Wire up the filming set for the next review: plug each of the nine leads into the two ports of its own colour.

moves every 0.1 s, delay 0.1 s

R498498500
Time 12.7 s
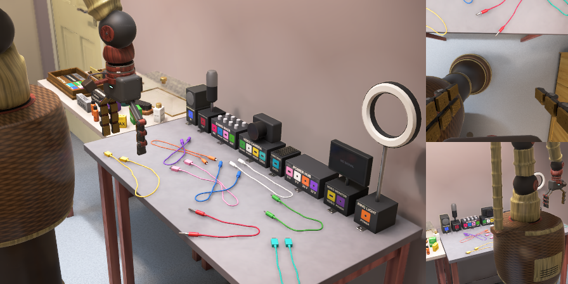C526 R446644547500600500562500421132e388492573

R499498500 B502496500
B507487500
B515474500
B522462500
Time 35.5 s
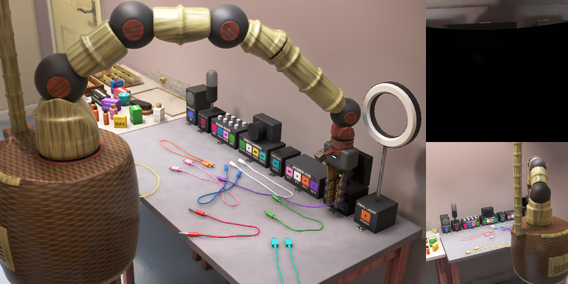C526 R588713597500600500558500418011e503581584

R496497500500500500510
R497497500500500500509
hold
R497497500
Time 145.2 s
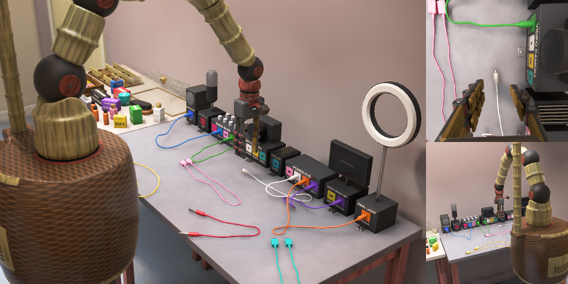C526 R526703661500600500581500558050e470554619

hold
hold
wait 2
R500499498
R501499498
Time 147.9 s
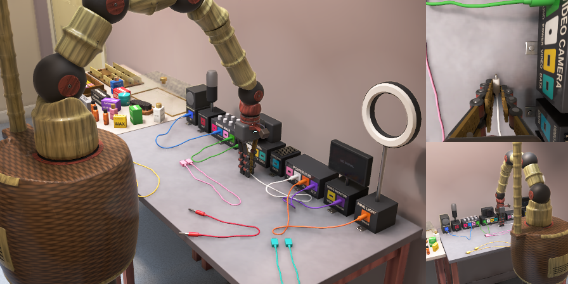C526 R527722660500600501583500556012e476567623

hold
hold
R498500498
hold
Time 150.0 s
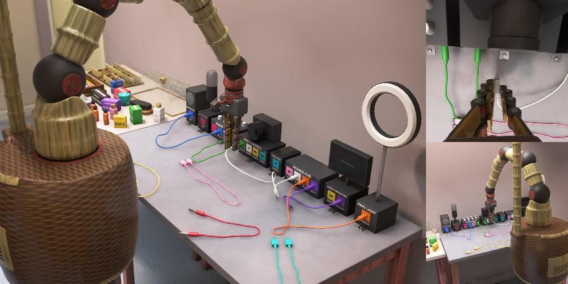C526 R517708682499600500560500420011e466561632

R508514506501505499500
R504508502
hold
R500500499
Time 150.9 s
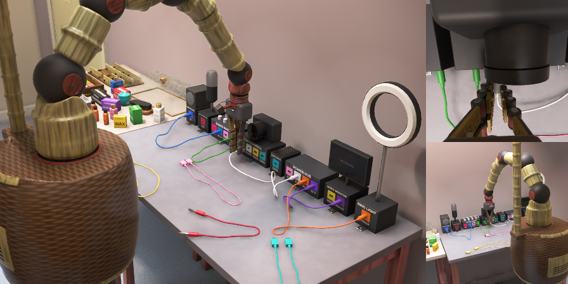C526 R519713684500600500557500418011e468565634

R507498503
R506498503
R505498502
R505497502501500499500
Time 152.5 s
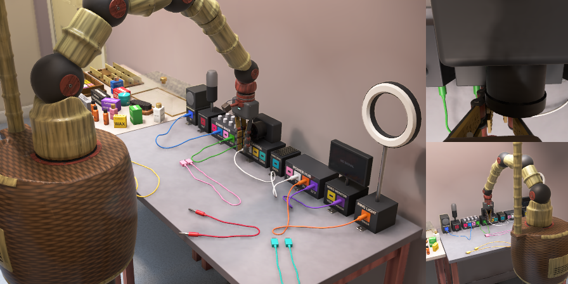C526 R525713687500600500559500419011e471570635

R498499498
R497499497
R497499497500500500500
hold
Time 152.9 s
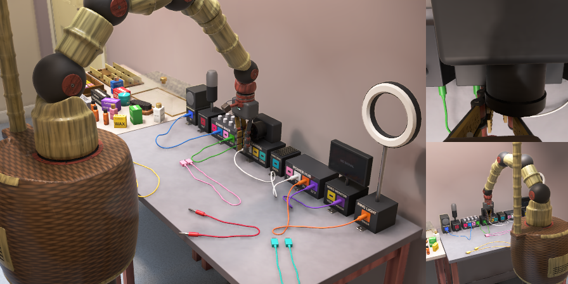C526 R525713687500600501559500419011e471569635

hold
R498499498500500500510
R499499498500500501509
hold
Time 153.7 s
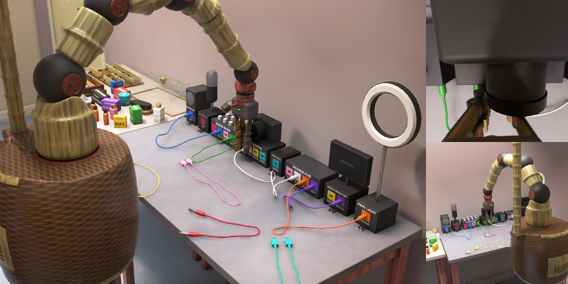C526 R524713687500600500559501419020e471569635

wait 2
R497492497
R495484495
R490469491
R485459485500498499530
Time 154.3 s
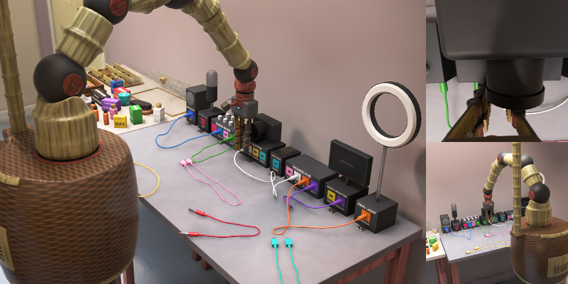C526 R523710686500600500559501419020e469563633

R481455476500493500500
R479460465500486500500
R481472455500479501500
R483484447500473501500
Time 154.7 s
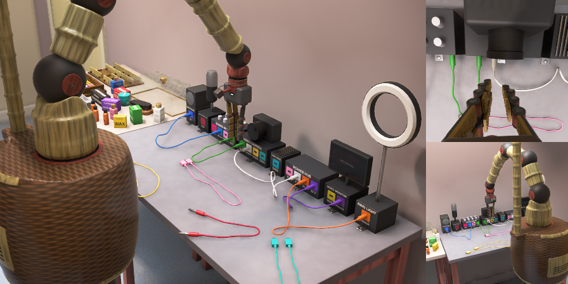C526 R517695678501600501566500425023e463550626

R484495443499469501500
R485498443499468501500
R484499443499468500500
R484498443499468500500
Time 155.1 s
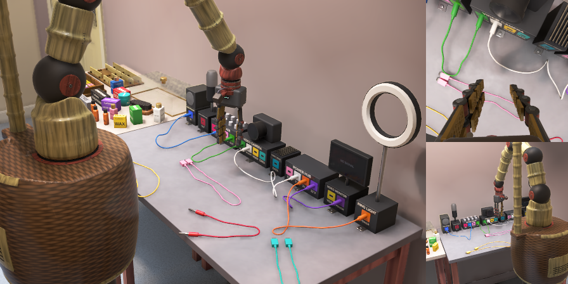C526 R510692654500600501592501461050e458539611

R484498442499468500500
R485499443499468501500
R485499443500468501500
R485499443500468500500
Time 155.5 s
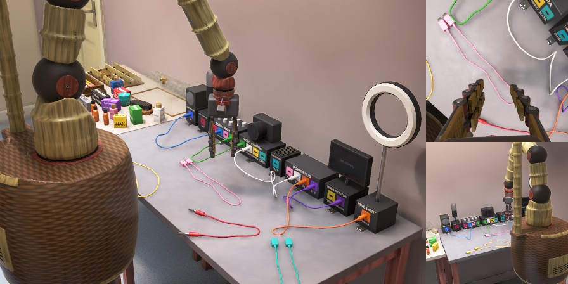C526 R504692631500600501600500505050e455534600

R484499443499468500500
R484499443499468500500
R485499444499468500500
R485499444499468500500
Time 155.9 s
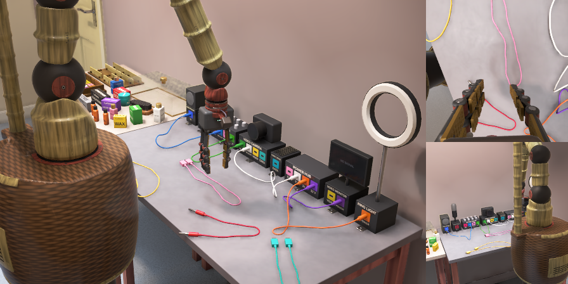C526 R499692609500600501588500548050e452530588

R484499444499467500500
R484500443499468500500
R485504444499468500500
R485510447499470500500
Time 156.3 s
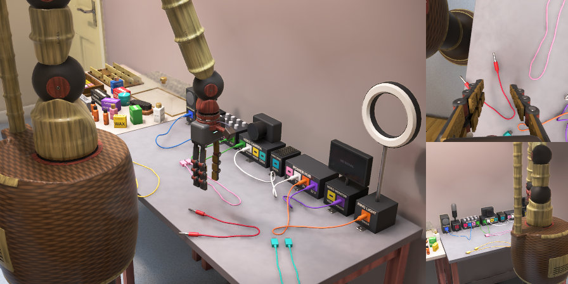C526 R494692589500600501563499578050e450528579

R487522455499474500500
R490530466499481500500
R494528480499488500500
R498519490
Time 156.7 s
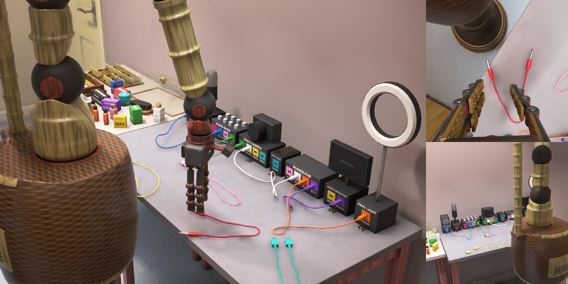C526 R489701569500600501529499596050e457534569

R499509497
R498503499499500500500
hold
R499498500
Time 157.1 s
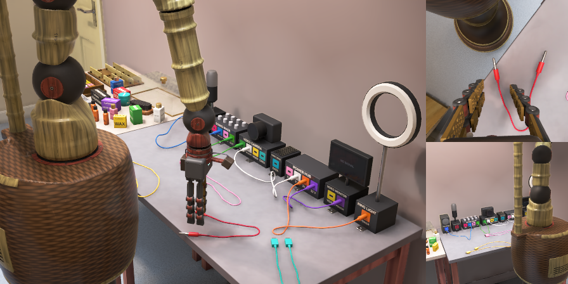C526 R489705568499600500527500596050e459536568

hold
hold
hold
R498499501
hold
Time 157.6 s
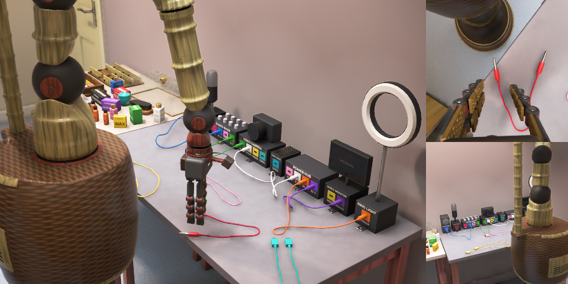C526 R489705568500600500527500596050e459536568

hold
hold
R498505501500501501480
R498514502501502502500
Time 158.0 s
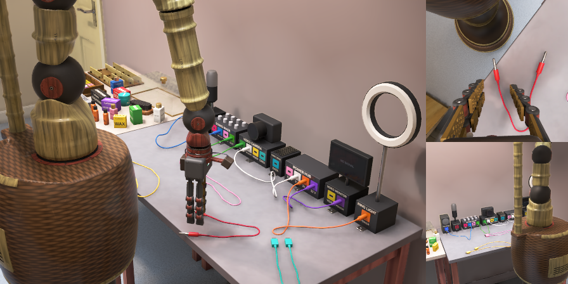C526 R489706568499600500527500596050e459536569

R497526502501502502500
R498532501501502502500
R497530501
R498522500
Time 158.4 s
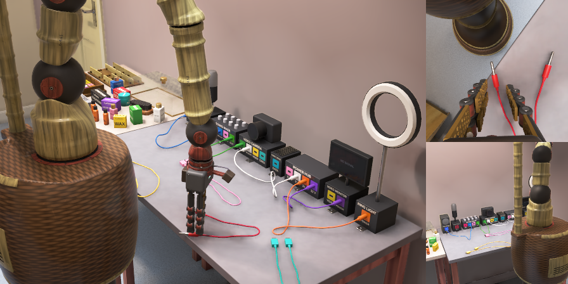C526 R488718569496600501530500596030e468546568

R498512500
R498506500
hold
hold
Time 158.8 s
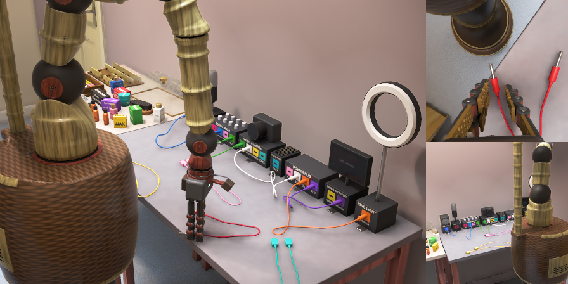C526 R488721569496600501530500595030e470549568

R499501500501500500470
Re491504501
hold
hold
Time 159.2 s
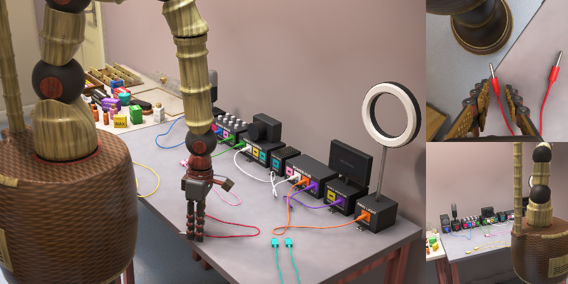C526 R488721569496600501530500595029e469550568

hold
hold
hold
hold
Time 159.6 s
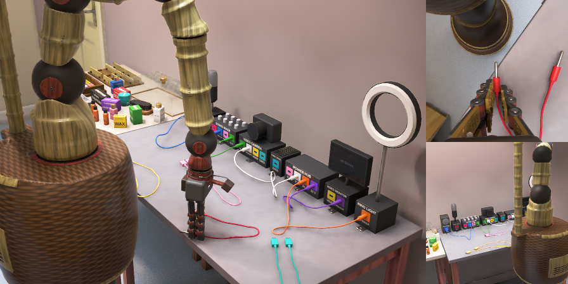C526 R488722569496600501530500595012e469550568

hold
hold
Re496502502
hold
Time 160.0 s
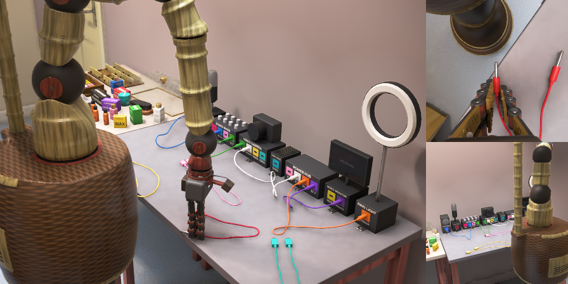C526 R488722569496600501530500595011e469550568

hold
R499493501
R499484502500500500500
R499468506500503500500
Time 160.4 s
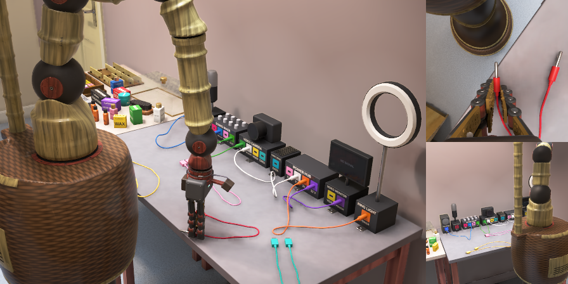C526 R488719569496600501530500595011e467548568

R496456512500506500500
R495450524500511500500
R493454536500517501500
R493466545500521501500
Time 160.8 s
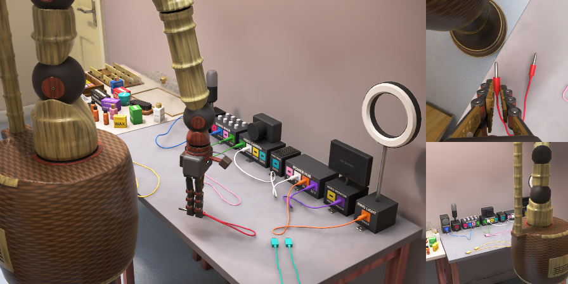C526 R486702578497600501543500590011e454534574

R492479550501523501500
R491490551501524501500
R491496551501525501500
R491498551501525500500
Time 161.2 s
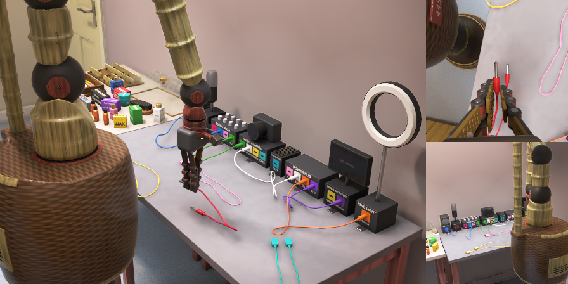C526 R483697598497600502570501572011e450530585

R491499551501525500500
R491498552501525500500
R492498552501525500500
R492499552501525500500
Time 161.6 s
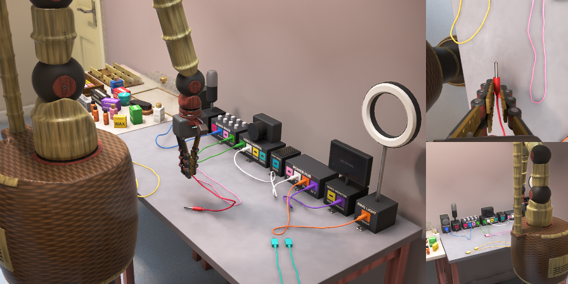C526 R480696616498600502588500548011e448530594

R493499552502525500500
R494499553502524500500
R497498554501524500500
R499498555501525500500
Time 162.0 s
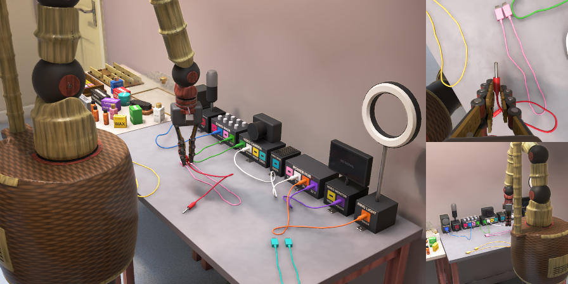C526 R477697640500600504599500512011e446531609

R501499557501525500500
R503499558501525500500
R504499559501525501500
R505498560501525500500
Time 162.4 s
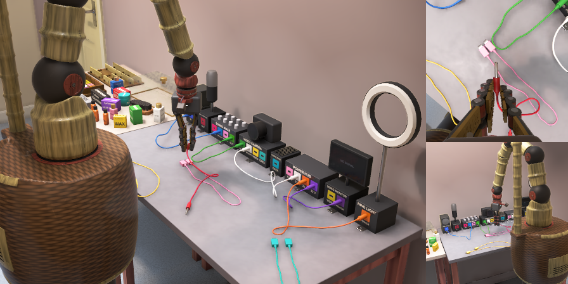C526 R477697663501600503598500478011e445535621

R505498559501524500500
R506498560501524500500
R506498559501525500500
R506498559501525499500
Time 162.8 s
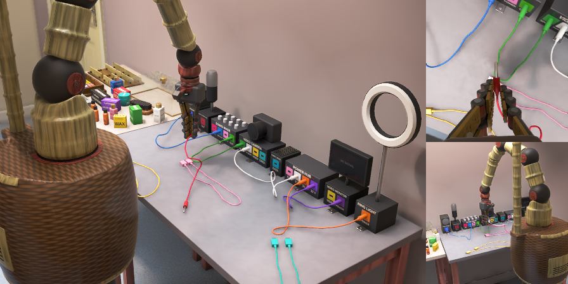C526 R479697687502600503585500447011e444542633

R506498559501524499500
R506498559501522499500
R505500557501519500500
R505506551502514500500
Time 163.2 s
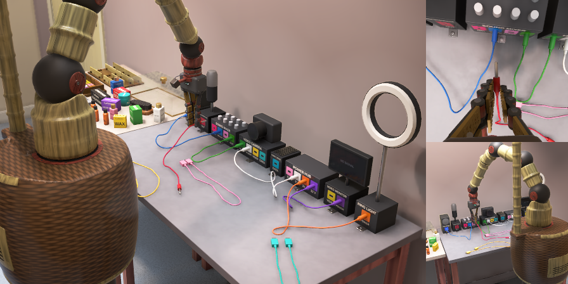C526 R481697711503600502565499424011e444551646

R506515542502509500500
R507527529
R507535517
R505532506
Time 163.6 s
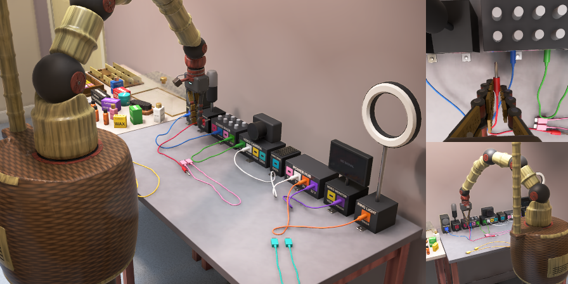C526 R483707725503600502558500419011e446565655

R503521501
R502508498
hold
R500498498
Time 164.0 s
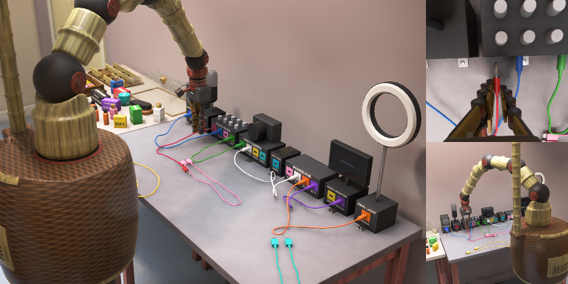C526 R484713726503600503558501419011e447569656

hold
hold
hold
hold
R500498497
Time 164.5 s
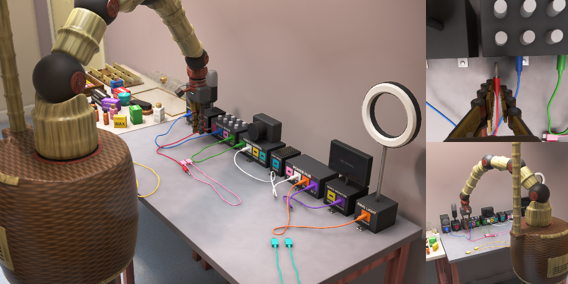C526 R484713726503600503558501419011e447569656

hold
R500498497
hold
hold
hold
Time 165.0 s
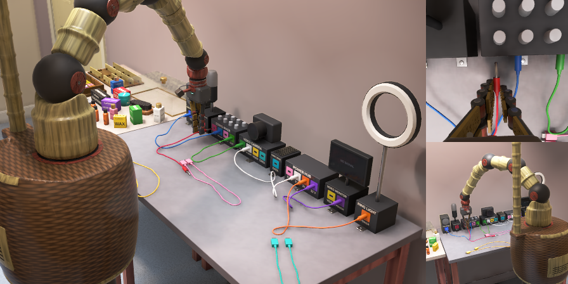C526 R484713726503600503558501419011e448569656

R502497500
R504497501
R505498501
R504499500
R503498501
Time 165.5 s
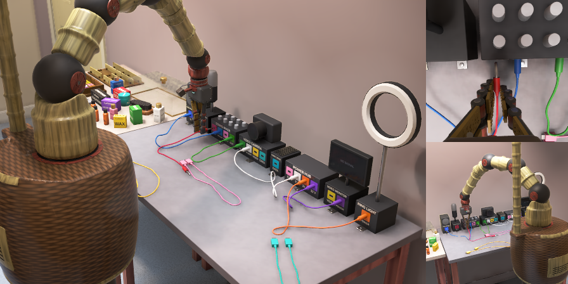C526 R486713726503600503558501419011e448570656

R504498502
R505498502
R505498502
R504497502
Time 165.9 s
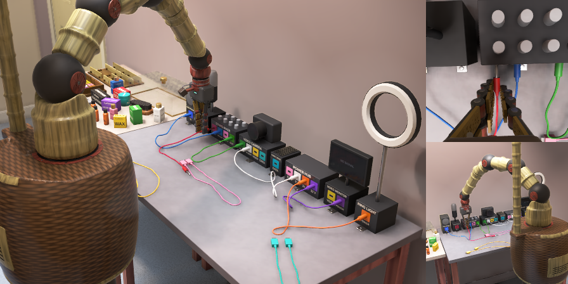C526 R488713727503600503558501419011e449571657

hold
R501498499
hold
hold
R503497501500500499500
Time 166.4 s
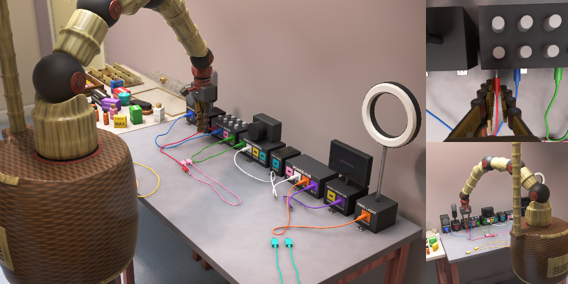C526 R488713728503600503558501419011e450572657

R506497503
R509496505501500499500
R510496506
R510495506
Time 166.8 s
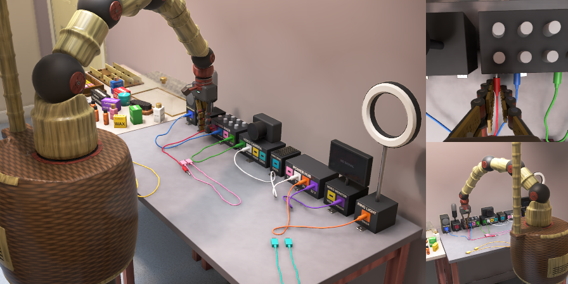C526 R490713729503600503558500419011e451573658

R512495507502500498500
R514495509
R515494510503500497500
R514493510503500497500
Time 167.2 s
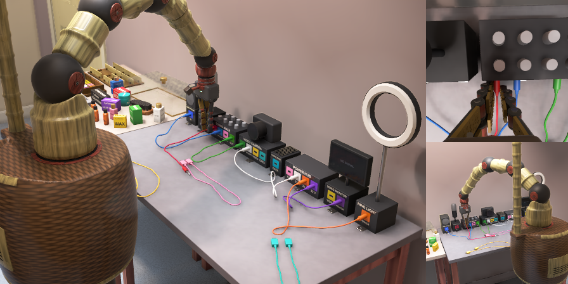C526 R493713731503600502559500419011e452576658

R515492510503500496500
R515491511
R513491509
R509493506
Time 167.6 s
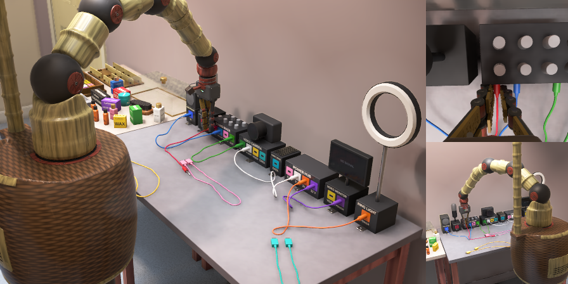C526 R493713731503600502559499419011e452577659

R505494503503500498500
R500496500502500499500
R496497497501501500500
R495498496
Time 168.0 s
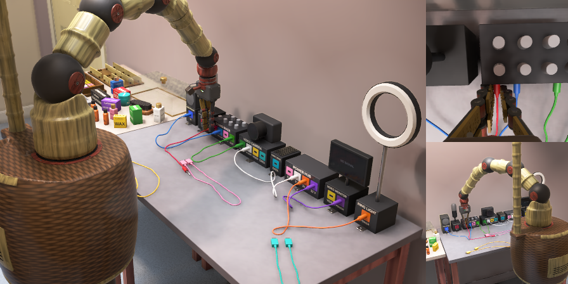C526 R493713731503600503559500419011e452575658

hold
hold
R498497497499500500510
R499497498499500500509
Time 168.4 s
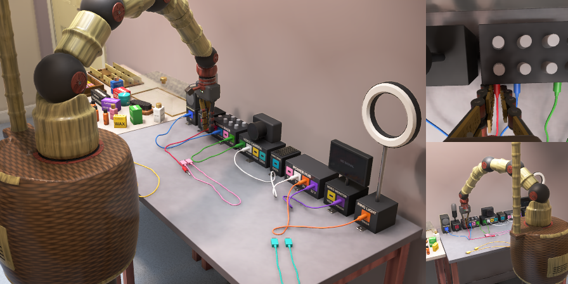C526 R493713731504600503558501419011e451574658

hold
R499498498
hold
hold
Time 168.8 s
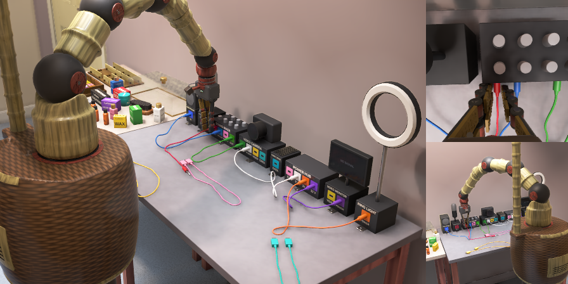C526 R493713731504600503558500419020e451575658

hold
hold
hold
hold
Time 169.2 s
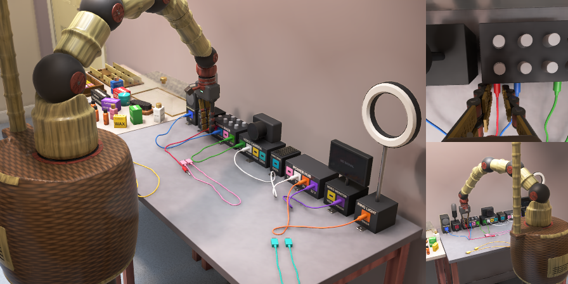C526 R493713731504600502558500419020e451575658

R497491497
R494483494
R489468490501501500500
R484459484500503501530
R481455475500511501500
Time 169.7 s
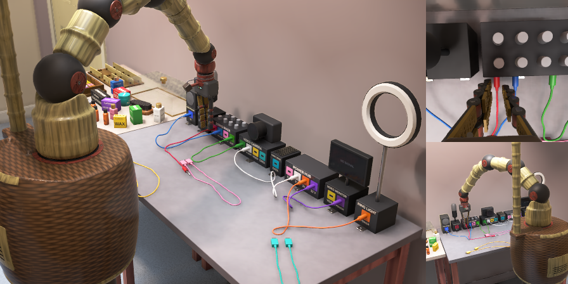C526 R490705729504600503557501418020e448564654

R480461464499521501500
R482474454499533501500
R484486448499542501500
R485495443499548502500
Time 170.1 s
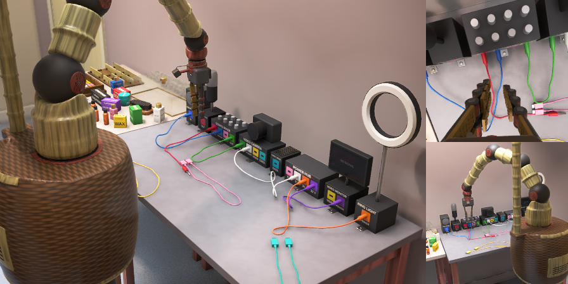C526 R483692714504600502527501404031e443549644

R486498443499549502500
R486498443499549502500
R486499443499549502500
R486500444500548501500
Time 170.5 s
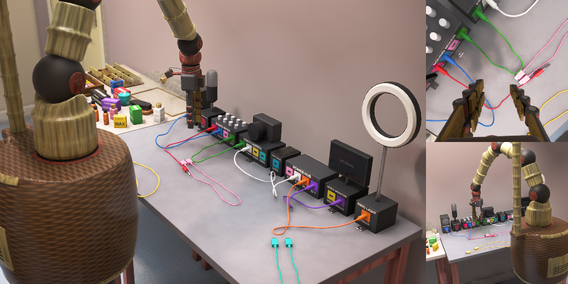C526 R478692692502600500461501408050e442540633

R487504446500546501500
R489514454500539501500
R491523464500531501500
R494525479499519501500
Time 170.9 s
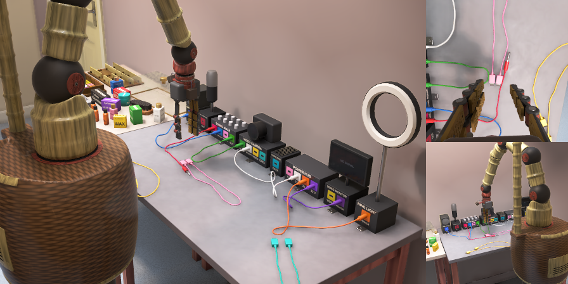C526 R474696672500600501416500446050e442537626

R497518490499509500500
R499509497
hold
hold
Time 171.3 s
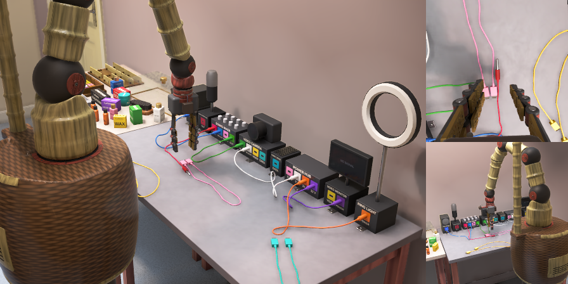C526 R473703669500600500410500457050e444540628

hold
hold
R501498493500500500472
R502498486
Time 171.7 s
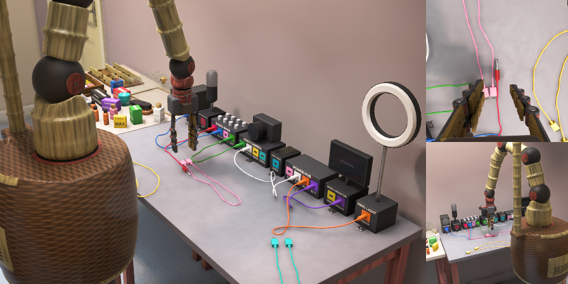C526 R473703668500600500410500456050e444540628

R505498472499501500500
R507498463498502499500
R507499459498502499500
R506502463498501499500
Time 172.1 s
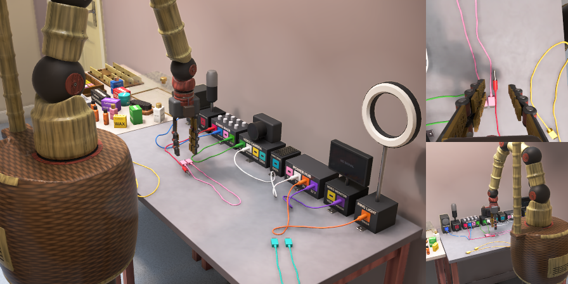C526 R475702657500600498409500458037e446538622

R504512473498501499500
R502522485
R500532494
R500536498
